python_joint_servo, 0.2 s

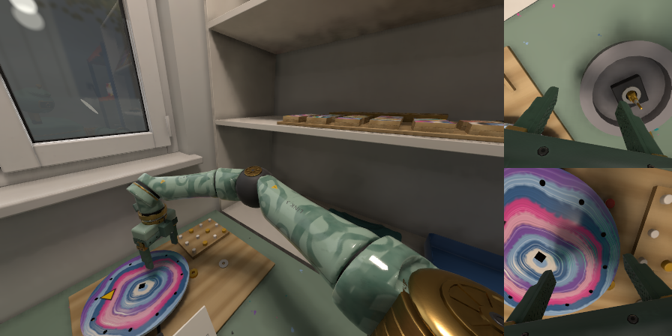R joints 110 22 -105 61 -109 99 -17, 653 -184 100, -1 0 -100, 40 -92 -1, 86. L joints 127 27 -121 99 132 -82 47, 528 136 113, -1 1 -100, 64 77 0, 73. Torso joints 205. Base. Camera 189 -70 518, 62 -70 -35, -75 -66 0
right.servo_j([1.924, 0.388, -1.826, 1.057, -1.900, 1.723, -0.292])
right.gripper.move(0.086)
left.servo_j([2.219, 0.477, -2.104, 1.732, 2.297, -1.430, 0.818])
left.gripper.move(0.073)
torso.move(0.205)
base.move(0.000, 0.000, 0.000)

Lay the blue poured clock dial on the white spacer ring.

right.servo_j([1.935, 0.379, -1.869, 1.020, -1.865, 1.699, -0.744])
right.gripper.move(0.081)
left.servo_j([2.095, 0.309, -1.994, 1.520, 2.296, -1.502, 0.490])
left.gripper.move(0.070)
torso.move(0.206)
